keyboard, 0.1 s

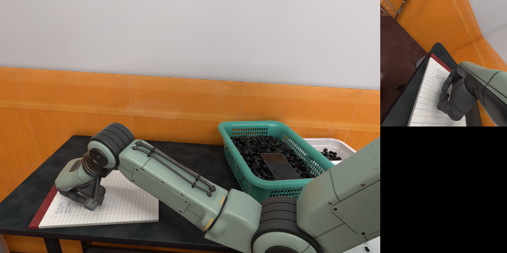R -245 459 482, 7 94 33, -98 0 22, 0, tips 22 44 129, 25 64 131, 8 53 79, -13 50 70. Camera 470, 2 43 90, 100 -5 0

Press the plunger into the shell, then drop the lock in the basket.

> middle 0 0 -2
